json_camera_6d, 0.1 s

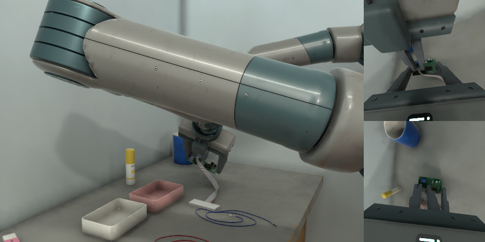R 50 90 950, -35 90 25, 87 41 -28, 16. L 61 107 943, 2 52 86, 87 41 -27, 84. Camera 329, 0 -99 -17
{"right": {"position": [0.050, 0.090, 0.950], "rotation": [0.359, -0.119, 0.926, 0.867, 0.411, -0.283], "gripper": 0.016}, "left": {"position": [0.061, 0.107, 0.943], "rotation": [0.486, -0.752, 0.445, 0.874, 0.406, -0.267], "gripper": 0.084}}

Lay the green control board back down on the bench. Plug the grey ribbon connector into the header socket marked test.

{"right": {"position": [0.047, 0.097, 0.952], "rotation": [0.362, -0.124, 0.924, 0.865, 0.415, -0.283], "gripper": 0.000}, "left": {"position": [0.064, 0.101, 0.941], "rotation": [0.493, -0.756, 0.430, 0.870, 0.415, -0.267], "gripper": 0.074}}
